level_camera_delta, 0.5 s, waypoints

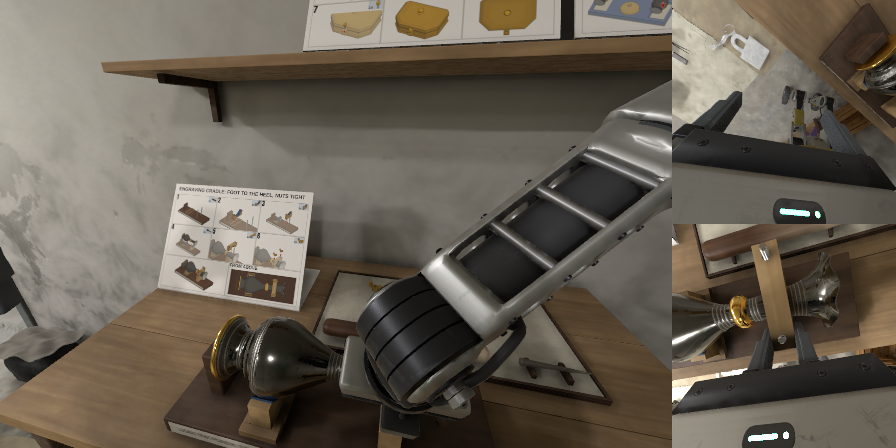R 72 325 225, 10 90 42, 98 0 -22, 28. L -358 155 185, 0 100 0, 98 0 19, 110. Base. Camera 463, 0 39 92, 100 0 0

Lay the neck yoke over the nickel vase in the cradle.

R500500500500501501516 L500500500500500500500 B500500500
